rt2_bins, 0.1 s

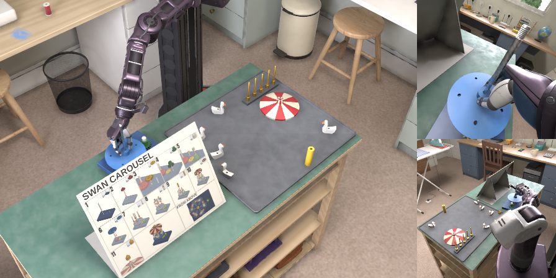R 68 -830 882, 33 -15 -93, -42 -91 0, 12, tips 12 22 105, 13 56 105, 5 37 52, -8 36 47, -18 35 43. Base. Camera 771 -1786 2197, -26 62 -74, 92 39 0

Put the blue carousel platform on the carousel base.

0 128 128 128 128 128 128 255 128 128 128 128 128 128 128 128 128 128 128 128 128 128 128 128 128 128
